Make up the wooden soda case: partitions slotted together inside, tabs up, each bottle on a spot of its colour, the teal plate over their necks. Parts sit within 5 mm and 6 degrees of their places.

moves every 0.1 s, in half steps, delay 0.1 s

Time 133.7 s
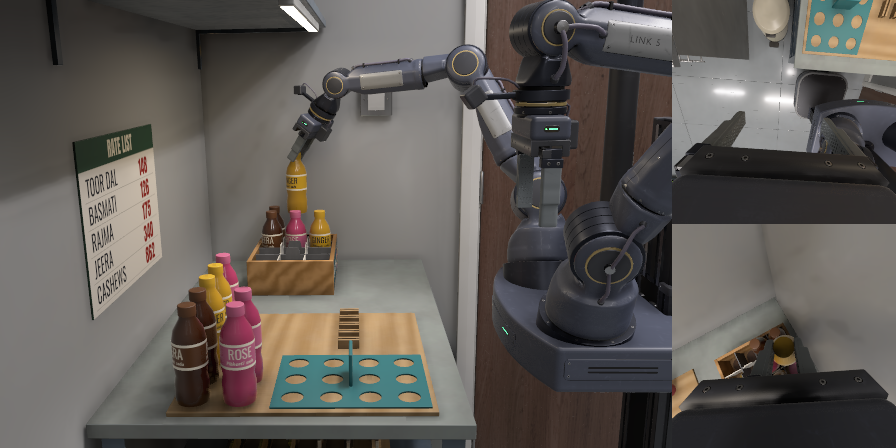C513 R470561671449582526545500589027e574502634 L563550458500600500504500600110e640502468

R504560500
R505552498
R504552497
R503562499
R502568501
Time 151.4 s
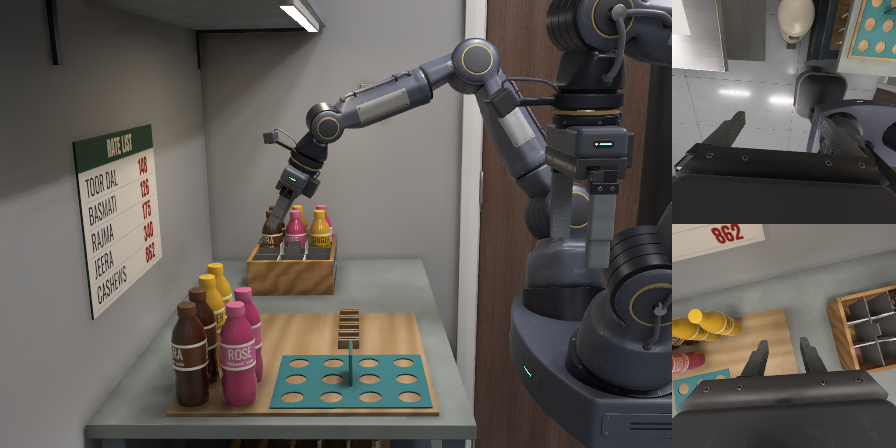C513 R462578570455589506513499599045e561504577 L561550415500600500505500600110e638502425

R443496407499476488500
R445496408498476490500
R444498410498478490500
R448500416500480491500
R457510430501486494500
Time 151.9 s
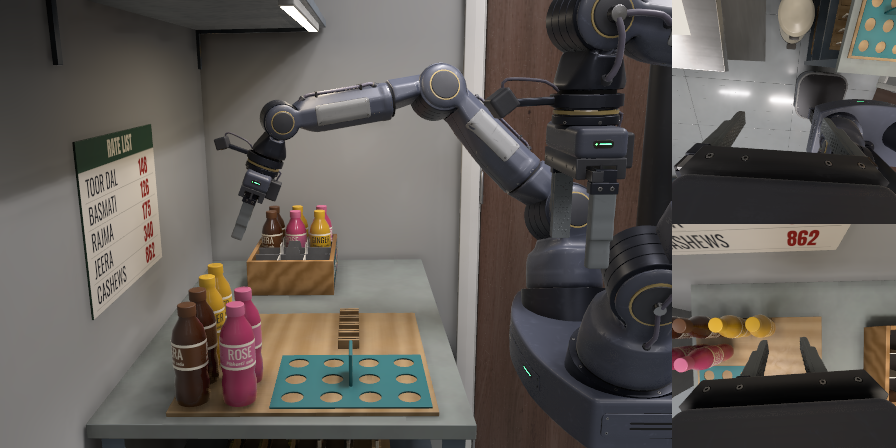C513 R447578547464593497492500600045e542518565 L561550415500600500505500600110e638502425

R467518448501492498500
R481526471
R491528487
R498518499
hold
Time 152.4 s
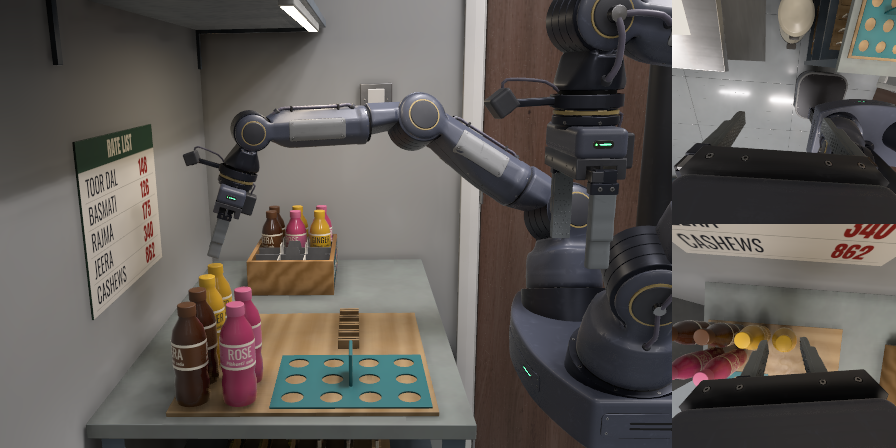C513 R440584537466594496487500599045e536526559 L561550415500600500505500600110e638502425

hold
hold
R502516501
R502534501
R502544501498500499500
